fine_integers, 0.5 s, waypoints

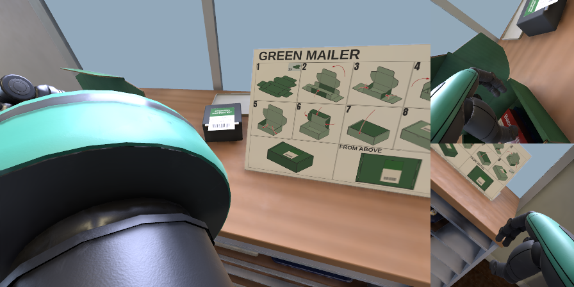R 412 -218 98, 20 27 -94, 54 77 33, 31, tips 15 24 125, 24 70 125, 6 70 125, -10 40 66, -21 39 60. L 21 635 116, 6 25 -97, -93 -34 -15, 59, tips 15 -10 124, 24 -83 125, 7 -84 126, -10 -40 65, -22 -40 57. Base. Head 62 38. Camera 99 76 422, 28 70 -66, 88 -47 -12
41161,-21763,9757,9088,28501,4857,3110,1540,2400,12452,2395,7013,12507,619,7007,12534,-1000,4016,6567,-2123,3881,5991,2121,63549,11575,-23911,16342,1325,5859,1492,-987,12437,2357,-8315,12547,657,-8375,12560,-954,-4019,6466,-2178,-3965,5742,0,0,0,10831,6630

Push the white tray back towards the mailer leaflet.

41185,-21774,9747,9090,28503,4869,3119,1570,2446,12450,2371,7072,12500,621,7003,12537,-1006,4028,6570,-2093,3871,5990,9180,55383,11893,-23357,16795,312,5867,1529,-980,12439,2354,-8336,12547,653,-8384,12556,-956,-4043,6600,-2093,-3871,5960,3,-2,-1,10820,6631
